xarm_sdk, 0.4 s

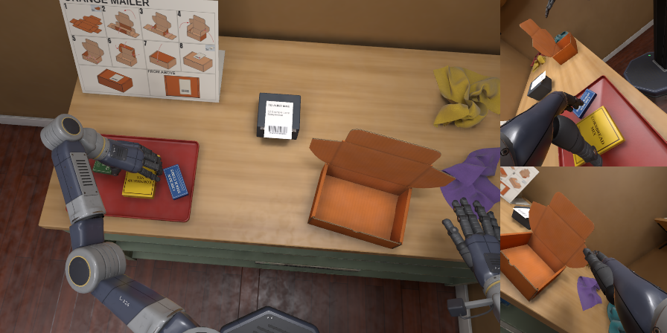R 481 -203 1067, 25 9 -97, 91 32 26, 28, tips 55 104 75, 27 143 97, 5 150 106, -18 144 97, -40 123 85. L 406 573 933, -1 0 -100, -29 96 1, 96, tips 15 11 123, 21 -103 125, 4 -104 125, -13 -105 121, -28 -103 103. Base. Camera 191 168 1941, 32 12 -94, 37 -93 1
right.set_servo_cartesian([481.1, -203.2, 1066.9, 164.9, 0.0, 109.3])
right.set_gripper_position(246)
right.move_thumb(55.4, 104.0, 74.6)
right.move_index(26.8, 143.4, 97.0)
right.move_middle(4.6, 150.0, 106.3)
right.move_ring(-18.0, 144.5, 97.2)
right.move_little(-40.1, 123.4, 84.9)
left.set_servo_cartesian([405.7, 573.3, 933.2, 179.7, -0.2, -163.2])
left.set_gripper_position(850)
left.move_thumb(14.8, 10.9, 123.3)
left.move_index(21.0, -103.1, 125.1)
left.move_middle(3.7, -103.9, 125.2)
left.move_ring(-12.8, -104.7, 121.4)
left.move_little(-28.2, -102.7, 103.2)
base.move(0.0, 0.0, 0.0)

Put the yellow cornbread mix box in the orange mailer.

right.set_servo_cartesian([480.9, -202.8, 1067.1, 164.8, 0.0, 109.3])
right.set_gripper_position(244)
right.move_thumb(54.9, 103.7, 74.9)
right.move_index(27.0, 143.5, 97.1)
right.move_middle(4.6, 153.1, 102.2)
right.move_ring(-17.9, 144.5, 97.6)
right.move_little(-40.1, 123.7, 84.4)
left.set_servo_cartesian([399.5, 575.6, 889.7, 179.8, -0.2, -163.7])
left.move_thumb(14.9, 10.3, 124.3)
left.move_index(21.1, -103.4, 125.3)
left.move_middle(3.7, -103.4, 125.3)
left.move_ring(-12.8, -104.5, 121.4)
left.move_little(-27.6, -103.8, 103.0)
